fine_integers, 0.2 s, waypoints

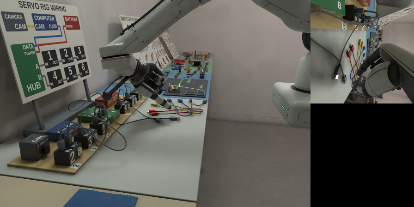R 570 38 76, -70 -32 -64, 42 -91 0, 2, tips 30 46 178, 30 86 178, 8 53 98, -14 52 85, -30 52 79. Base. Camera 393 976 344, 22 -94 -28, -97 -23 1
56972,3846,7638,26269,5766,-12412,218,3008,4580,17762,2959,8602,17804,792,5254,9773,-1392,5223,8506,-2996,5219,7945,0,0,0

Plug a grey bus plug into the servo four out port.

56981,3846,7241,26312,5761,-12308,223,2998,4602,17759,2960,8536,17744,793,5256,9771,-1399,5148,8575,-2911,5227,7943,6,-1,-1
